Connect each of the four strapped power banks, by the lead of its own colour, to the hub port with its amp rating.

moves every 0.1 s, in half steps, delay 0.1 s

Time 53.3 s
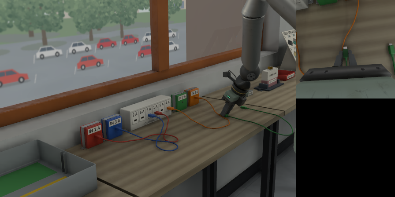C516 R578626615467587537574500567017e597493556

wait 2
R498476496
R493452489
R471436480500498500500
R446434472
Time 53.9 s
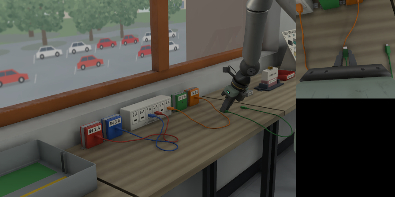C516 R577619614467587537574500567017e601488554

R426448465500498500500
R412468462500498500500
R404484460500498500500
R405494458500496500500
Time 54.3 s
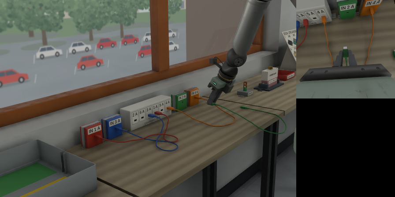C516 R560609606466587536573500568017e608481546

R407500458
R405502458500496500500
R405502458
R407504458500498502500
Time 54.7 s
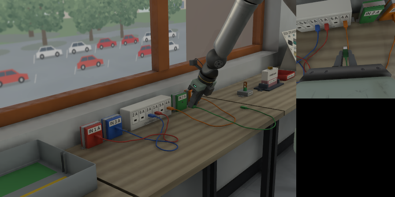C516 R538609596466587535571500570017e601485541

R405502458500496502500
R405502458
R405502458500496500500
R405502456e464534498
